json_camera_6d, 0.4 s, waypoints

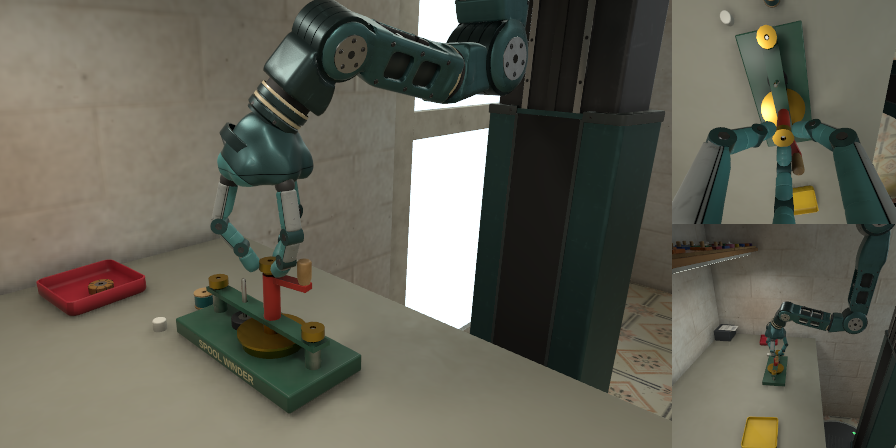R -74 39 564, 0 95 31, 100 -3 7, 22, tips 0 -20 152, 17 10 151, -16 9 152. Base. Camera 340, 0 -95 -31
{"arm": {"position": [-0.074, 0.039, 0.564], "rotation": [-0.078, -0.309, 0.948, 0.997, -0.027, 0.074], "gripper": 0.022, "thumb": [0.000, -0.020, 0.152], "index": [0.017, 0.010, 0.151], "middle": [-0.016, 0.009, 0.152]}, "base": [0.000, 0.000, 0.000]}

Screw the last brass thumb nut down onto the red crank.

{"arm": {"position": [-0.074, 0.040, 0.563], "rotation": [0.723, -0.210, 0.658, 0.691, 0.216, -0.690], "gripper": 0.006, "thumb": [0.000, -0.014, 0.149], "index": [0.012, 0.007, 0.149], "middle": [-0.008, 0.004, 0.148]}, "base": [0.000, 0.000, 0.000]}
